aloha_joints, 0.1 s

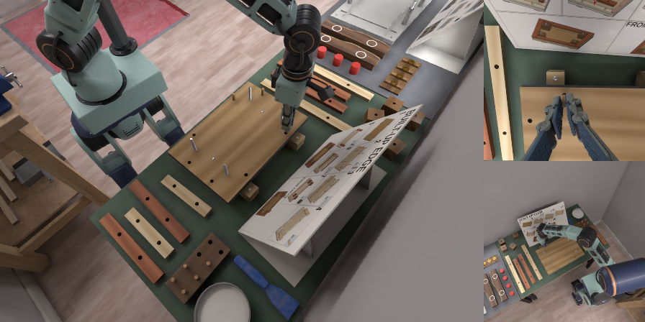R joints -32 38 6 88 -4 54 16, 475 329 111, 0 1 -100, 40 -92 -1, 9. Torso joints 388. Base. Camera 751 -44 706, -40 29 -87, 66 75 -5
[-0.560, 0.660, 0.107, 1.535, -0.074, 0.947, 0.279, 0.06, 0.388, 0.000, 0.000, 0.000]

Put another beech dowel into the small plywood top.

[-0.558, 0.661, 0.106, 1.538, -0.074, 0.942, 0.278, 0.00, 0.388, 0.000, 0.000, 0.000]
